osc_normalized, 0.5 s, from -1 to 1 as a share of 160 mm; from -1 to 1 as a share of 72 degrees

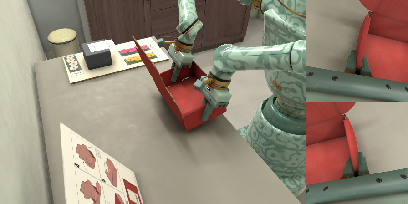R 591 -118 67, 29 0 -96, 0 -100 0, 8. L 588 117 67, 28 1 -96, 2 -100 0, 8. Base. Camera 965 678 703, -26 -71 -66, -93 36 -3

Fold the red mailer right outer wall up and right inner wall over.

[0.083, -0.031, -0.182, -0.001, -0.156, 0.000, 0.99, 0.079, 0.031, -0.181, 0.001, -0.152, 0.000, 1.00, 0.000, 0.000, 0.000]
